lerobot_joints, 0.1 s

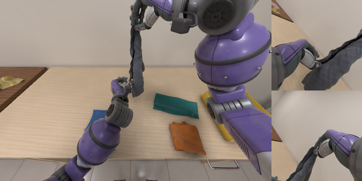R joints 84 22 -24 126 44 -74 22, 527 -1 1213, 54 46 -71, 54 46 71, 0, tips 16 43 122, 21 58 124, 4 57 125, -12 55 122. L joints 36 11 -38 127 -39 -72 122, 527 42 973, 81 -50 -31, -53 -85 0, 18, tips 15 -30 124, 21 -62 125, 4 -63 125, -12 -61 122. Torso joints 413. Base. Head 0 48. Camera 172 0 1291, 67 0 -74, 0 -100 0
{"right_j1.pos": 83.9, "right_j2.pos": 22.1, "right_j3.pos": -24.0, "right_j4.pos": 125.6, "right_j5.pos": 43.5, "right_j6.pos": -74.3, "right_j7.pos": 21.7, "right_grip.pos": 0, "right_thumb_x.pos": 15.9, "right_thumb_y.pos": 42.6, "right_thumb_z.pos": 121.7, "right_index_x.pos": 20.9, "right_index_y.pos": 57.6, "right_index_z.pos": 123.9, "right_middle_x.pos": 4.0, "right_middle_y.pos": 57.1, "right_middle_z.pos": 124.6, "right_ring_x.pos": -12.1, "right_ring_y.pos": 54.7, "right_ring_z.pos": 121.5, "left_j1.pos": 36.2, "left_j2.pos": 10.5, "left_j3.pos": -38.4, "left_j4.pos": 127.4, "left_j5.pos": -38.9, "left_j6.pos": -72.2, "left_j7.pos": 122.1, "left_grip.pos": 19, "left_thumb_x.pos": 15.3, "left_thumb_y.pos": -29.8, "left_thumb_z.pos": 123.8, "left_index_x.pos": 20.9, "left_index_y.pos": -62.2, "left_index_z.pos": 125.2, "left_middle_x.pos": 3.9, "left_middle_y.pos": -63.3, "left_middle_z.pos": 125.1, "left_ring_x.pos": -12.5, "left_ring_y.pos": -61.4, "left_ring_z.pos": 121.9, "t1.pos": 412.6, "forward.pos": 0.0, "left.pos": 0.0, "turn_left.pos": 0.0, "pan.pos": 0.1, "tilt.pos": 48.0}

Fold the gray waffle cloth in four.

{"right_j1.pos": 83.9, "right_j2.pos": 22.1, "right_j3.pos": -24.0, "right_j4.pos": 125.6, "right_j5.pos": 43.5, "right_j6.pos": -74.4, "right_j7.pos": 21.8, "right_grip.pos": 0, "right_thumb_x.pos": 16.2, "right_thumb_y.pos": 44.5, "right_thumb_z.pos": 121.0, "right_index_x.pos": 20.8, "right_index_y.pos": 56.1, "right_index_z.pos": 123.3, "right_middle_x.pos": 4.0, "right_middle_y.pos": 56.7, "right_middle_z.pos": 124.3, "right_ring_x.pos": -12.1, "right_ring_y.pos": 54.6, "right_ring_z.pos": 121.5, "left_j1.pos": 37.5, "left_j2.pos": 11.8, "left_j3.pos": -39.9, "left_j4.pos": 127.5, "left_j5.pos": -38.6, "left_j6.pos": -73.7, "left_j7.pos": 123.7, "left_grip.pos": 12, "left_thumb_x.pos": 15.4, "left_thumb_y.pos": -32.8, "left_thumb_z.pos": 123.8, "left_index_x.pos": 20.9, "left_index_y.pos": -58.2, "left_index_z.pos": 125.2, "left_middle_x.pos": 3.9, "left_middle_y.pos": -58.3, "left_middle_z.pos": 125.1, "left_ring_x.pos": -12.5, "left_ring_y.pos": -59.0, "left_ring_z.pos": 121.9, "t1.pos": 412.4, "forward.pos": 0.0, "left.pos": 0.0, "turn_left.pos": 0.0, "pan.pos": 0.1, "tilt.pos": 48.0}
